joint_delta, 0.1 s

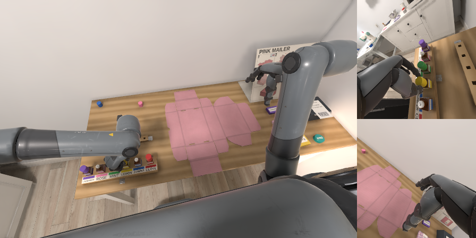R joints 6 16 23 138 26 -111 -2, 436 -382 321, 0 0 -100, 100 0 0, 96, tips 17 -13 122, 29 106 123, 6 107 125, -18 107 121. L joints 62 54 -96 125 74 -95 -154, 362 171 93, 4 -10 -99, 46 -88 10, 12, tips 16 -27 124, 25 -66 125, 6 -45 64, -13 -42 57. Torso joints 770. Base. Camera 119 -15 712, 54 -12 -83, -21 -98 0

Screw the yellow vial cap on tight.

R501500500501500499501500 L486517560472606523638502t500502500i500498500m500500500r500500500 B500500500
